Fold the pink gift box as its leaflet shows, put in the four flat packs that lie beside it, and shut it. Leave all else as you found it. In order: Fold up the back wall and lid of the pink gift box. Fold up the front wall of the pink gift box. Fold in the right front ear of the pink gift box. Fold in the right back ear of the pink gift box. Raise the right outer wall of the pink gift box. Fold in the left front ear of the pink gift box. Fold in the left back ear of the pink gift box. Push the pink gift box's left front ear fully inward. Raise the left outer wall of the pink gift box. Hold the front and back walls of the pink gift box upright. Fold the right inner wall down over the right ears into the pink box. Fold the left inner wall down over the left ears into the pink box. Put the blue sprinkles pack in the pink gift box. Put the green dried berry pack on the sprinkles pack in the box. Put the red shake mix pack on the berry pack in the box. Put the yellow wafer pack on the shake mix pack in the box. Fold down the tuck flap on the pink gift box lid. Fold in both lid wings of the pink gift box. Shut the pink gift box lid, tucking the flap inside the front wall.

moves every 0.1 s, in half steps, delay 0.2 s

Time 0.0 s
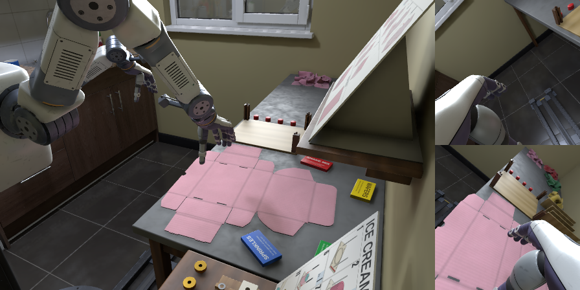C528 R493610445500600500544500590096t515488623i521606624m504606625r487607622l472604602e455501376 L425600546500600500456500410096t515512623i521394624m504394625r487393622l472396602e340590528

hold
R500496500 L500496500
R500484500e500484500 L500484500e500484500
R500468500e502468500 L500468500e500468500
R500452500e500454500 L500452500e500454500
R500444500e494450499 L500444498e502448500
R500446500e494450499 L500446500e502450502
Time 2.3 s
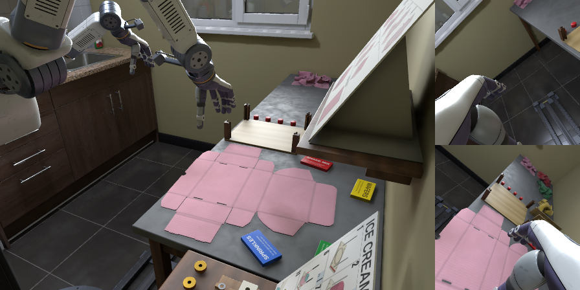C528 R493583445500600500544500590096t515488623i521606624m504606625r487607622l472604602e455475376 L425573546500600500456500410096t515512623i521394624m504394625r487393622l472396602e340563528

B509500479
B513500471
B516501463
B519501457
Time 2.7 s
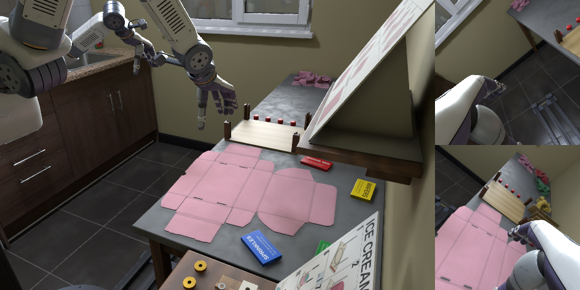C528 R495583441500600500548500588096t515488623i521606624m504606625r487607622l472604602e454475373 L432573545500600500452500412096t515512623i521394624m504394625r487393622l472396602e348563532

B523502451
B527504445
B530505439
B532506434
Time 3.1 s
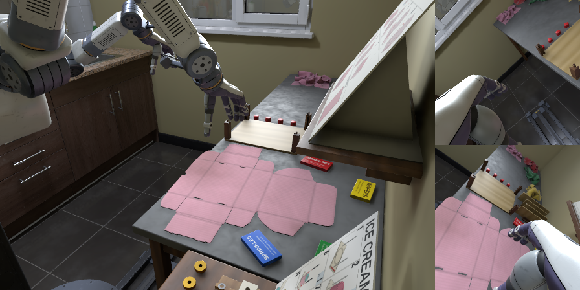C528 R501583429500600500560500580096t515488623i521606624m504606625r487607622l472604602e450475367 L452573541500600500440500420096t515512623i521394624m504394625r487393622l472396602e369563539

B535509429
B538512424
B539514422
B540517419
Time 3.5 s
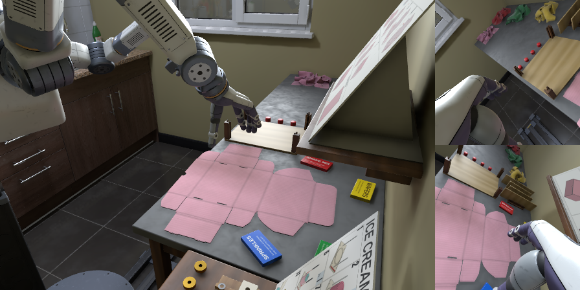C528 R505583412500600500575500567096t515488623i521606624m504606625r487607622l472604602e443475361 L480573531500600500426500433096t515512623i521394624m504394625r487393622l472396602e399563547

B540521417
B540524415
B539526416
B537528416
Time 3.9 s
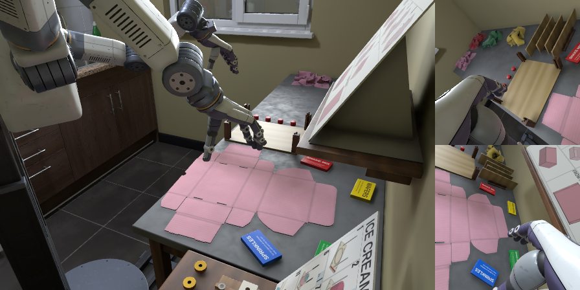C528 R504583397500600500587500549096t515488623i521606624m504606625r487607622l472604602e433475360 L504573518500600500413500451096t515512623i521394624m504394625r487393622l472396602e424563551

B535531415
B532532416
B529532419
B525533421
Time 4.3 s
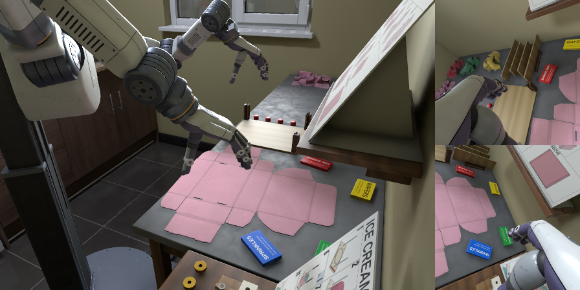C528 R493583381500600500597500523096t515488623i521606624m504606625r487607622l472604602e412475366 L527574497500600500403500477096t515512623i521394624m504394625r487393622l472396602e462563550

B521533425
B519531429
B516529434
B512527439
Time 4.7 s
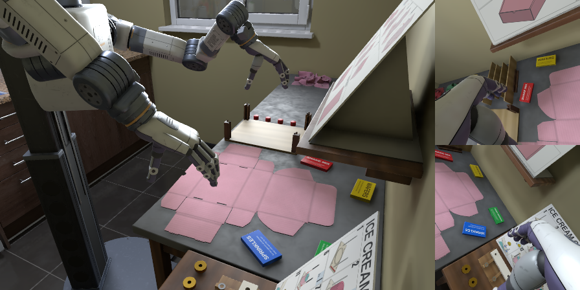C528 R476583372500600500600500500096t515488623i521606624m504606625r487607622l472604602e395475376 L536573478500600500400500500096t515512623i521394624m504394625r487393622l472396602e485563545

B510525444
B508522450
B506518457
B504515464
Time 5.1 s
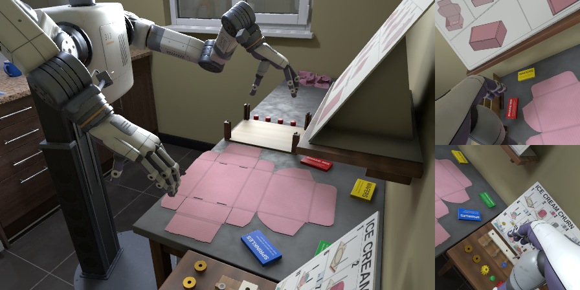C528 R460583369500600500598500482096t515488623i521606624m504606625r487607622l472604602e380475387 L538573462500600500402500517096t515512623i521394624m504394625r487393622l472396602e498563537

B503512471
B502509479
B501506486
B500503494
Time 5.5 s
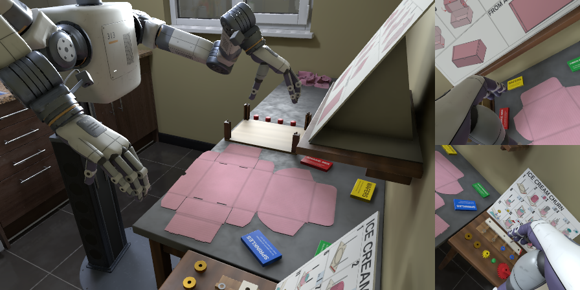C528 R449583368500600500596500472096t515488623i521606624m504606625r487607622l472604602e373475393 L536573453500600500404500527096t515512623i521394624m504394625r487393622l472396602e503563533

hold
hold
hold
hold
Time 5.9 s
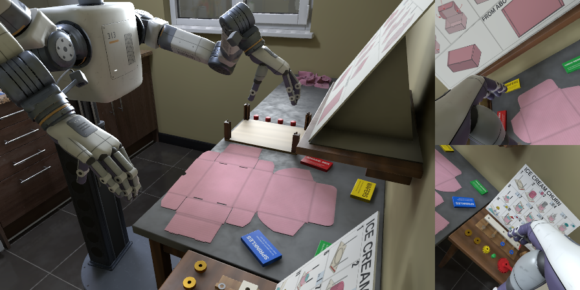C528 R447583368500600500596500471096t515488623i521606624m504606625r487607622l472604602e372475394 L535573451500600500404500529096t515512623i521394624m504394625r487393622l472396602e504563532

hold
hold
R502500500
R506502499499500496500
R514504500499500492500
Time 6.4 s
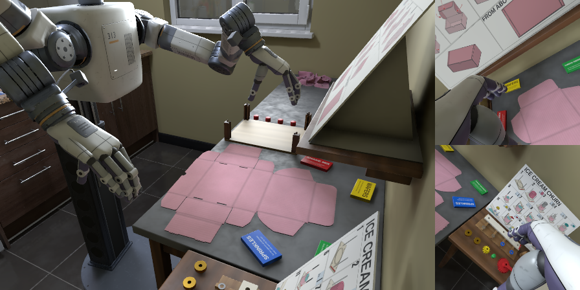C528 R447583368500600500596500471096t515488623i521606624m504606625r487607622l472604602e372475394 L535573451500600500404500529096t515512623i521394624m504394625r487393622l472396602e504563532

R522506501500500488500
R531508501500500484500
R538510500499500480500
R545510501498502476500
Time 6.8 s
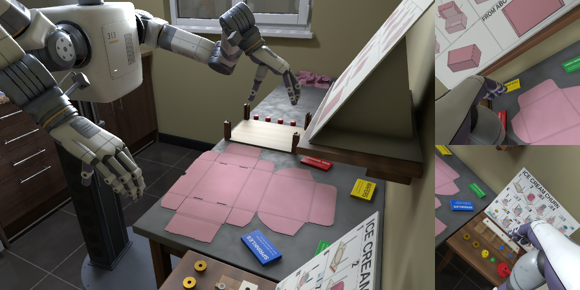C528 R450584368506600500595494471096t515488623i521606624m504606625r487607622l472604602e370479390 L535573451500600500404500529096t515512623i521394624m504394625r487393622l472396602e504563532

R551510500498504474500e483560454
R555512502496506472500e482572450
R557514500496508472500e486580449
R557516502496512472500e493588451
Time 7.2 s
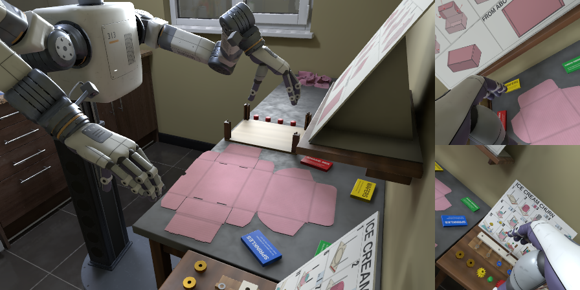C528 R460586368522597498593478469096t515488623i521606624m504606625r487607622l472604602e367490382 L535573451500600500404500529096t515512623i521394624m504394625r487393622l472396602e503563532

R557516502496516476500e493598451
R555520506497518478500e497608452
R552522508499520482500e508614458
R548528513500520486500e513618464
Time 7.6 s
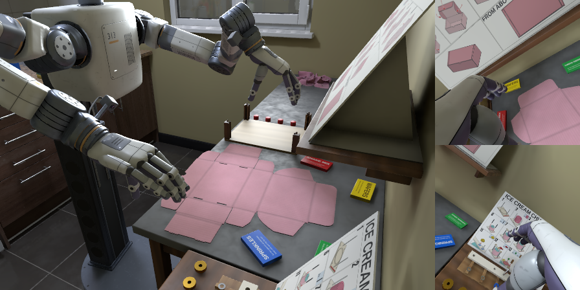C528 R472589368539592493584461462096t515488623i521606624m504606625r487607622l472604602e366509372 L535573451500600500404500529096t515512623i521394624m504394625r487393622l472396602e504563532

R545532519501520494500e522622470
R542536526502520500500
R538540537505520505500
R533544546505516509500
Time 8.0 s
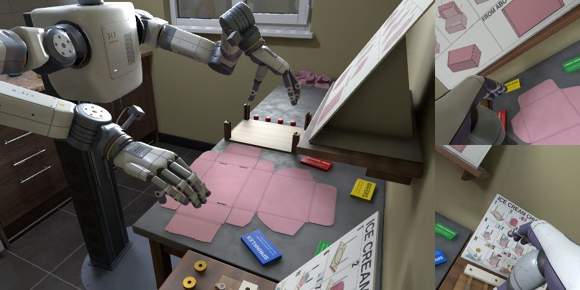C528 R482594371544589487575456451096t515488623i521606624m504606625r487607622l472604602e370533366 L535573451500600500404500529096t515512623i521394624m504394625r487393622l472396602e504563532

R531542556506512515500
R526540563509508519500
R521538574510504523500
R518534578510498525500
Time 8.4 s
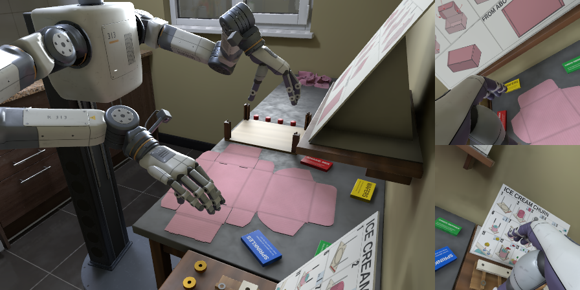C528 R489603381536592487572464441096t515488623i521606624m504606625r487607622l472604602e380557366 L535573451500600500404500529096t515512623i521394624m504394625r487393622l472396602e503563532

R515528583508494527500e565586527
R510522581508490525500e561578531
R506516580508488525500e558568534
R501510575508486523500e553554532
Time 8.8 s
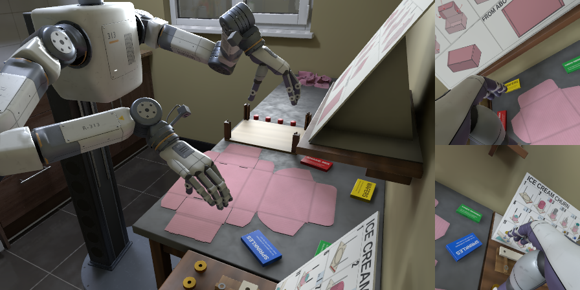C528 R491610397519598494578481441096t515488623i521606624m504606625r487607622l472604602e393574371 L535573451500600500404500529096t515512623i521394624m504394625r487393622l472396602e504563532

R501508571507486521500e549548533
R499504563507486517500e545540530
R498500551504486516500e538530525
R496500543504488514500e530524522
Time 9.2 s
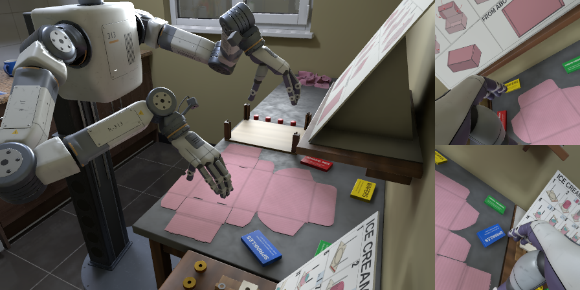C528 R491612410506600499585495447096t515488623i521606624m504606625r487607622l472604602e401582376 L535573451500600500404500529096t515512623i521394624m504394625r487393622l472396602e504563532

R499498531503492510500e523516517
R499500520501494506500e514510510
hold
hold
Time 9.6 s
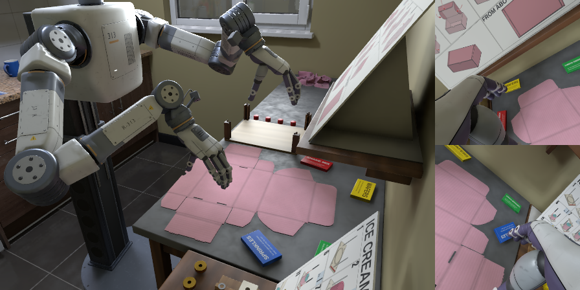C528 R491612419496600502589504454096t515488623i521606624m504606625r487607622l472604602e408587380 L535573451500600500404500529096t515512623i521394624m504394625r487393622l472396602e504563532

hold
hold
Ri499500500m500490500r500497501
Ri497500500m500466493r500476499l501488505
Ri495500500m501445471r501442481l504457504
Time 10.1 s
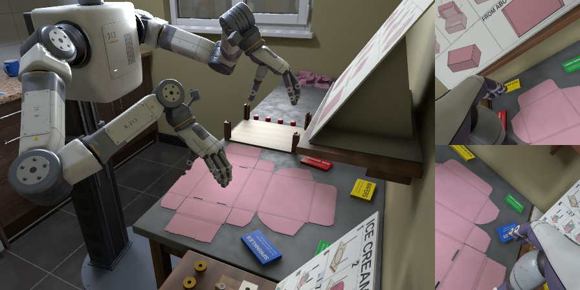C528 R490612420495600502589505455096t515488623i521606624m504604625r487606622l472604602e408588381 L535573451500600500404500529096t515512623i521394624m504394625r487393622l472396602e504563532

Ri495500500m502452457r502441455l507438480
Rm502475462r502464451l505451456
Rm501493481r501490469l503479458
Rm500498493l500499477
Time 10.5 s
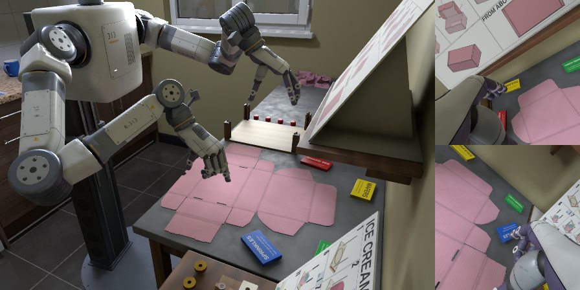C528 R490612420495600502589505455073t515488623i516605624m505547590r489543590l478547595e408588381 L535573451500600500404500529096t515512623i521394624m504394625r487393622l472396602e504563532

Rm500499495r501500498l501501495
Rm500500496r501500498l501500498
Rl501500498
Rr500500498
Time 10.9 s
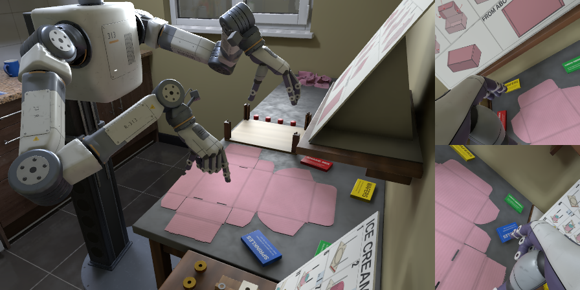C528 R490612420495600502589505455072t515488623i515605624m506543575r490540570l479538562e408588381 L535573451500600500404500529096t515512623i521394624m504394625r487393622l472396602e504563532

Rr500500498
Rr500500498
hold
hold
Rr500501499
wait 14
R517510495502502500500t500510501i500484501 L486518504500504500500t500490501i500510501m500511500r500511500l500508504e502506516
R535520493502504500500t500512501i500483498 L471536510502508500500t500489501i500512501m500512500r500512500l500509505e507506531
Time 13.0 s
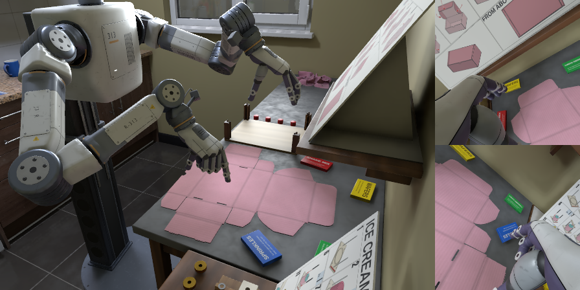C528 R490612420495600502589505455072t515488623i515605624m506544575r490540566l479539560e408588381 L535573451500600500404500529096t515512623i521394624m504394625r487393622l472396602e504563532

R547526491500506502500t500513501i500486495 L466548513502510500500t500486501i500513500m500512500r500512500e508506539
R547524489t500510496i501487483 L468546513502510500500t500488500i500511500m500512500r500512500l501507503e508502537
R547524489500504502500t500511490i501488486 L465548511502512502500t500488500i500512500m500512500r500512500l501509503e508500537
R545526489502504500500t500512483i501490490 L463546512502512502500t500488500i500512500m500512500r500512500l501510502e507496533
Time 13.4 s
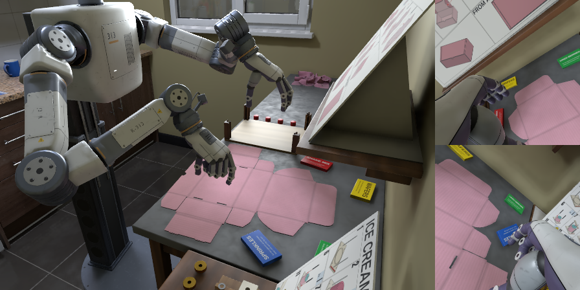C528 R497616419494600503588506453049t515501624i515586620m506544575r490540566l479539560e413590383 L530580453501600501406500534076t515498625i521409625m504407625r488407622l472404607e505565539

R545526489500506500500t501510486i501491498 L465546511502510500500t500489500i500512500m500512500r500512500l500513501
R547526489500506500500t501511492i501489500 L466546513502510500500t500490500i500512500m500512500r500512500l500511500
R547526489500506500500t501510497i501495500 L465548511502510502500t500491500i500510500m500512500r500511500l500510500
R547526489500504500500t501512499i501495499 L467548511504510501500t500491500i500505500m500505500r500505500l500509500
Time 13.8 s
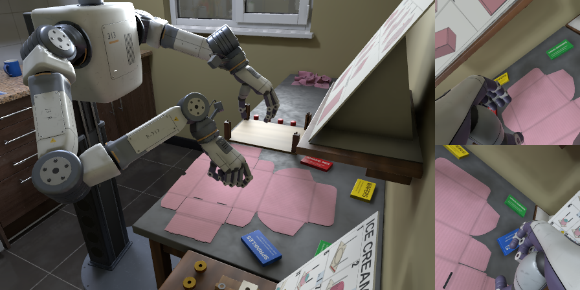C528 R505620417494600504587507451028t516515609i516573608m506544575r490540566l479539560e417591386 L524588455501600503408500540049t515485625i521422625m504421625r488421622l473417610e506565544

R545524489500504500500t500503499i501495498m500500499r500500499l500501499 L467548511504512499500t500497500i500503500m500504500r500504500l500503500
R545524489500506502500t500498500i500498500m501500500 L467548511502512500500t500497500l500503500
R543524489t501500500m501500500 L467548511502510500500t500496499i500504499m500503499
R543522491500504500500t501503500m500500501 L467548511502510500500t500499500i500501500m500501500
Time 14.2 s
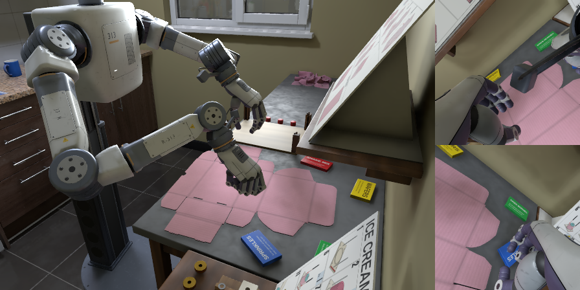C528 R516626414493600504585508447012t517526606i518564607m506544574r490540566l479539559e425593391 L516599458501600505412499548029t515476625i521432625m504432625r488431622l473428610e503572549

R539522490502504500500t500504500m499500500r500500501 L467548511502510500500t500499500e493518519
R539522490502506500500t500505498i501494497m499500499r500500499 L467548511502512500500m500499500e491520520
R537522490t500511495i502488494m500500497r500500497l500500497 L468550513502510502500i500499500e482532517
R537522492500504500500t500501500i500501500m500500501r499500500l500499501 L467550511502510502500e480536515
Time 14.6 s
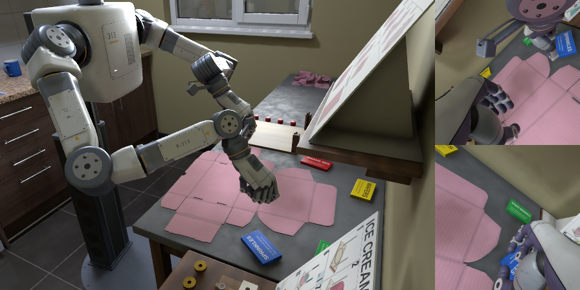C528 R524631412492600506583510445011t517528606i518564608m506543574r491540566l479540559e431593395 L510609460502600506416498554026t515474624i521433625m504433625r488432622l473430610e501577553

R539520492500504500500t500497502i499506503m500500501 L469548511502510500500
R539522492500504500500m500500502r500500502l500500502 L469548511502512500500
R537522490500504500500 L469550511502512500500
R537520490500506500500 L469550511502510500500
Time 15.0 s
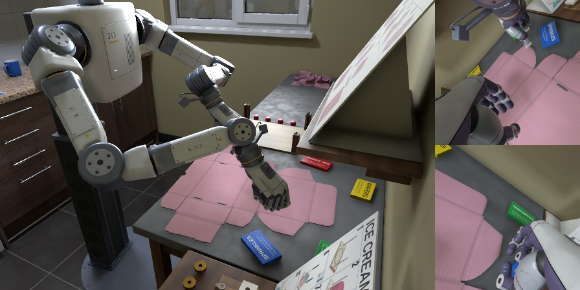C528 R531635411492599506581510443006t518532605i518562607m506543574r490540565l479539559e435593398 L504618462502600507420497559026t515473624i521433625m504433625r488432622l473430610e499582555

R537520492500506502500 L469548511502510500500
R539520492 L469550511502510500500
R539522490500504500500 L469550511504510499500
R539522490500504500500 L469550511502510502500
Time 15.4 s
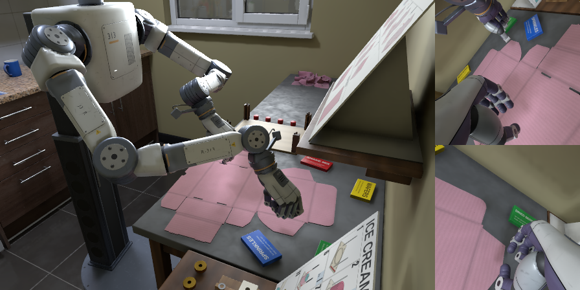C528 R540639409491599507579512439010t518529606i518565608m506543574r490540566l479539560e443591404 L497629465503600509425496566026t515473624i521433625m504433625r488432622l473430610e495587559

R537520490500506500500 L471548510502510502500e490512512
R535518493500504500500 L471548510502510500500
R522512497 L483530507
L492512503500504500500
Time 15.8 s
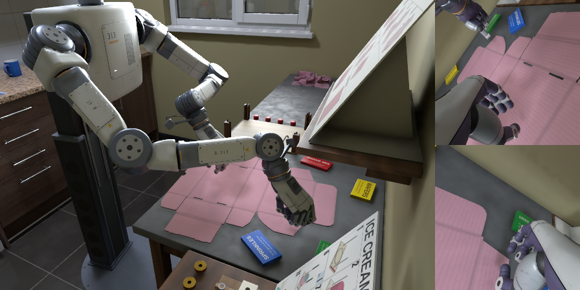C528 R547644407491599508577512437010t518529606i518565608m506543574r490540566l479539560e451588410 L491639467503599511430495571026t515473624i521433625m504433625r488432622l473430610e492591561

R500500498
hold
hold
R500518502 L500504500
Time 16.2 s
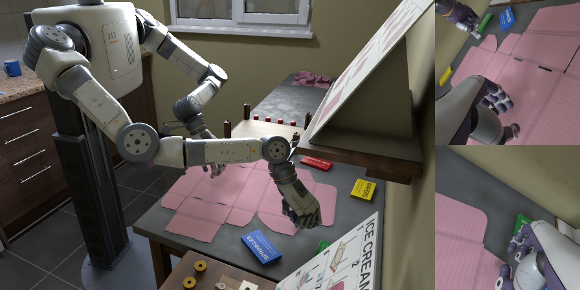C528 R549645407491599508577512437010t518529606i518565608m506543574r490540566l479539560e452587411 L489642468504599511432495573026t515473624i521433625m504433625r488432622l473430610e492591562

R499534504 L500508500500498500500
R499540504 L500510500
R498530502 L500508500
R500518500 L500506500
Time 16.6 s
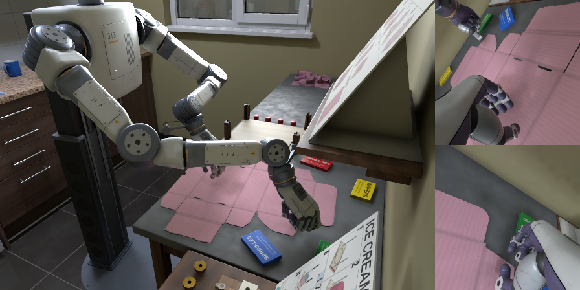C528 R549649407491599508577512437010t518529606i518565608m506543574r490540566l479539560e452588413 L489643468504599511431495573026t515473624i521433625m504433625r488432622l473430610e491592562

hold
hold
hold
L500522500
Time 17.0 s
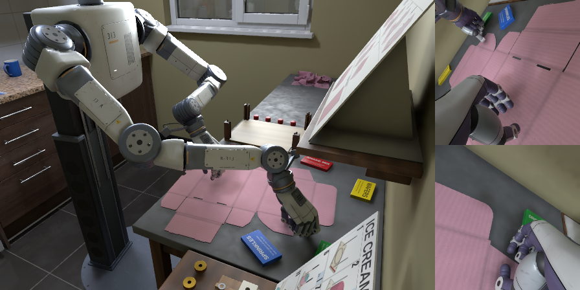C528 R549652407491599507577511437009t518529606i518564607m506543574r490540566l479539560e452589413 L489644468504599511431495572026t515473624i521433625m504433625r488432622l473430610e491592562

L500540500
R498502502 L500540500
R497504505 L498536502
R497504505 Li501495502
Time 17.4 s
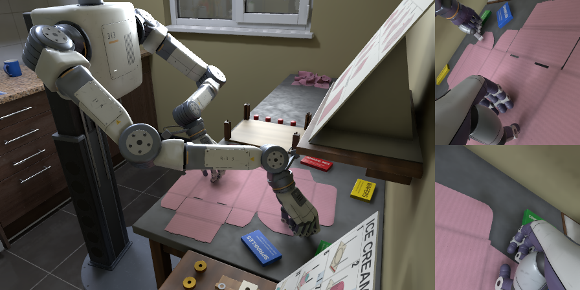C528 R549652407491599507577511437010t518529606i518565607m506543574r490540566l479539560e452589414 L490647467505599509431496572024t515473624i520436624m504433625r488432622l473430610e490593562

R494504503 L497536507
R493504505 Li502493503
R491504507i499500501 Li502492503
R487506510e488506488 Li502491503
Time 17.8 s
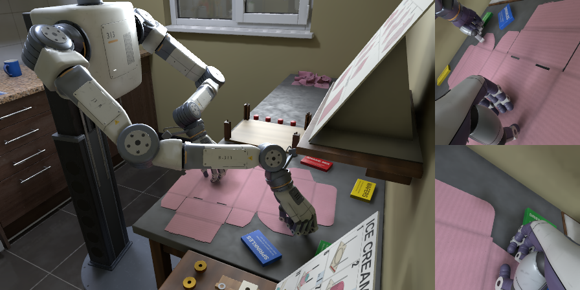C528 R548651409491599507577511437010t518529606i518565608m506543574r490540566l479539560e450590413 L490647467505600509431497572025t515474624i520437624m504433625r488432622l473430610e489594562

R484506513i500496499 Li502490503
R485502510i501493498 Li502489503
R489494508i502489497 Lt500498500i502488504
R491482505i502485496 Li502486504
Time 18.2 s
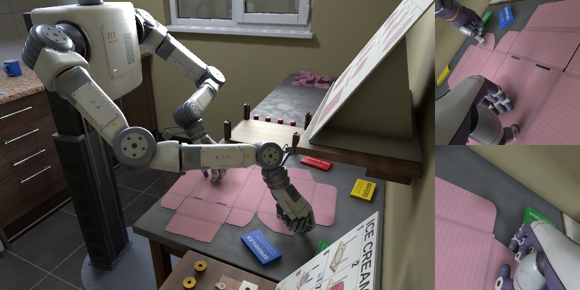C528 R546650410492599507577511437015t518529606i516574610m506543574r490540566l479539560e448591411 L490647467505600509431497572025t515475624i520438624m504433625r488432622l473430610e489594562

R491468507i502483494 L495536507t500497500i503485504
R487456510i503481493 Li503483504
R482448513i504479492 Lt500496500i503482504
R472446516i504478491 Li503481504
